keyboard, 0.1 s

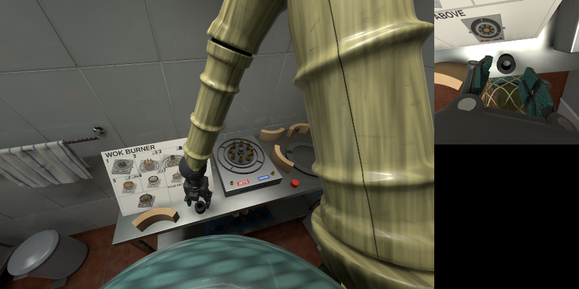R -75 590 280, 0 100 0, 99 0 -14, 64. Base. Camera 680, 0 69 72, 100 0 0

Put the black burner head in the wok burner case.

> f6 s1
